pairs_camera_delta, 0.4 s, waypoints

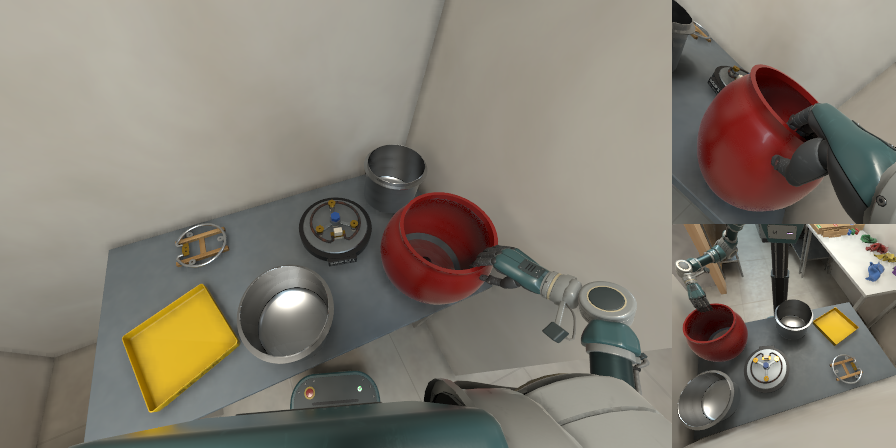R 366 123 631, -22 27 94, -58 -81 10, 10, tips 16 33 123, 23 61 124, 5 53 124, -12 60 121, -26 75 109. Base. Head -4 56. Camera 817, 0 -56 -83

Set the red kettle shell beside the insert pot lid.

position x=+0 y=+12 z=+17 rotation rx=+1.9 ry=-1.3 rz=+0.8 grip=-10 thumb thumb_x=+2 thumb_y=+40 thumb_z=-22 index index_x=-3 index_y=-21 index_z=-8 middle middle_x=+0 middle_y=-7 middle_z=-3 ring ring_x=+0 ring_y=-7 ring_z=-3 little little_x=+1 little_y=-2 little_z=+0 | base forward=+0 left=+0 turn_left=+0.0
